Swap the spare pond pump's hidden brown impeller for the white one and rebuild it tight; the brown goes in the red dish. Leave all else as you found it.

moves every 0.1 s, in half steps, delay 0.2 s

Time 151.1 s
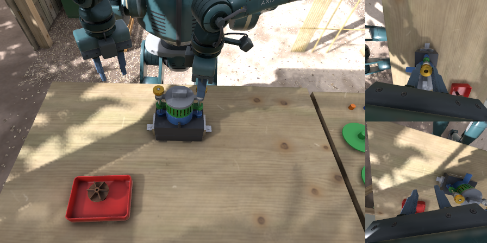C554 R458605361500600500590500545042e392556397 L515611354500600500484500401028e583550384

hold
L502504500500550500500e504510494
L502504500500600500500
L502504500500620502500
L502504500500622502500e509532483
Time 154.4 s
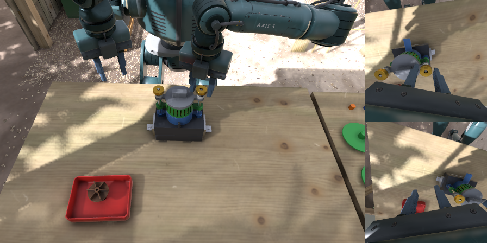C554 R458605361500600500590500545042e392556397 L515612354500600500599500486036e586572373

L500500500500378498500
L500500500500380500500e501474512
L502500500500378500500
L500500500500378498500
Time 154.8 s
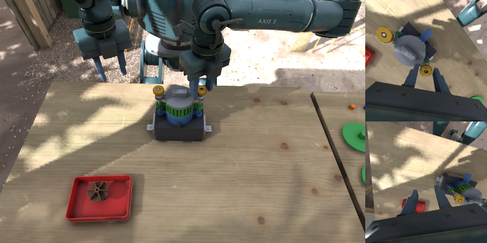C554 R458605361500600500590500545042e392556397 L515612354500600500572500569036e586567375

L500500500500378498500e497472512
L500500500500380500500
L500500502500378500500e497468516
L500500500500378498500
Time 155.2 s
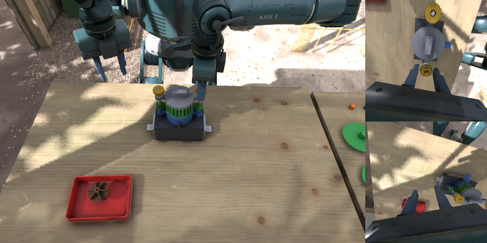C554 R458605361500600500589500545042e392556397 L515612354500600500491500600036e586561378

L500498500500378498500
L500500500500378500500e493470517
L500500500500380500500
L500500500500380498500e489468519
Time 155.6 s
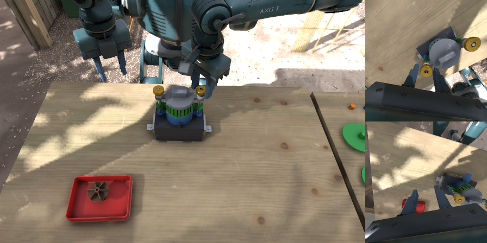C554 R458605361500600500590500545042e392556397 L515612354500600500417500555036e585555381

L500500500500380498500
L500500500500378498500e488466523
L500500500500378500500
L500500500500378500500e484464525
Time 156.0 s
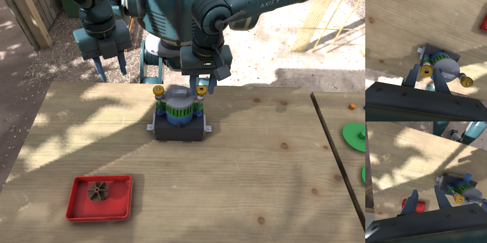C554 R458605361500600500590500545042e392556397 L515612354500600500409500459036e582548385

L500500500500380498500
L500500500500386498482
L500500500500428498500
hold
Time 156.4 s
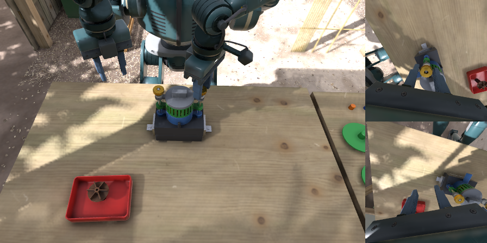C554 R458605361500600500589500545042e392556397 L515612354500600500464500407036e578541390

hold
hold
hold
L500500500500550502500e510510493
L500500500500600502500
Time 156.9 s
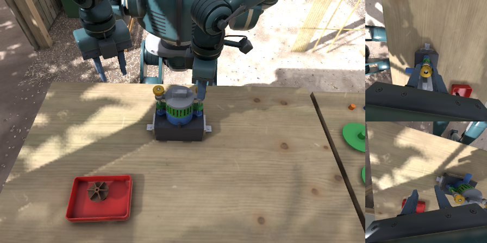C554 R458605361500600500589500545042e392556397 L515612354500600500484500401028e578540391

L500500500500618502500e520534476
L500500502500620502500
L500500502500620502500e518534477
L500498502500622502500
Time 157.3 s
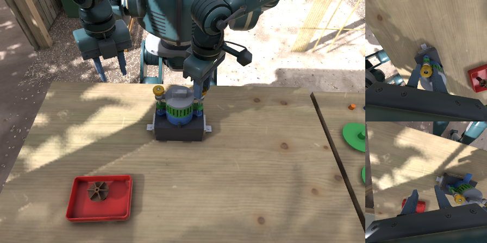C554 R458605361500600500590500545042e392556397 L515612354501600500418500442028e581546386

L500498502502622502500e515532481
L500498502502622502500
L502498502502620502500e513530483
L502498502502622502500
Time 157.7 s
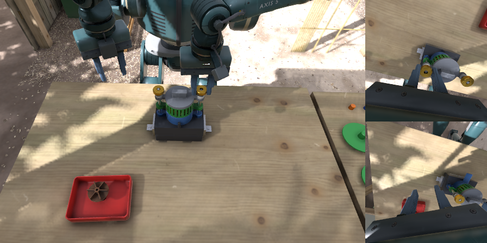C554 R458605361500600500590500545042e392556397 L515612354501600500401501517028e584553382

L502498502502620502500e509530485
L502498502502620502500
L502498502502620502500e507528487
L504498502502620502500
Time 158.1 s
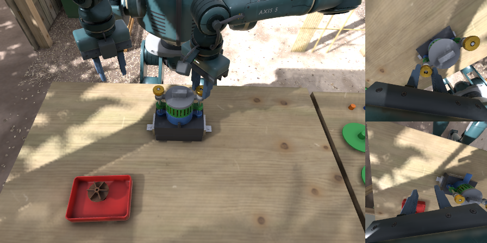C554 R458605361500600500590500545042e392556397 L515612354500600500462501592028e585560378

L504498500502622502500e503526488
L504498500500622500500
L504498500500622500500e501524490
L504498500500622500500
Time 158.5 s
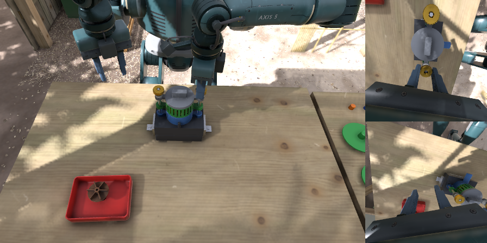C554 R458605361500600500590500545042e392556397 L515612354500600500548500588028e586566375

L502498498500622500500e499522490
L502498498500620502500
L502498498500620502500e499520492
L502498498500620502500
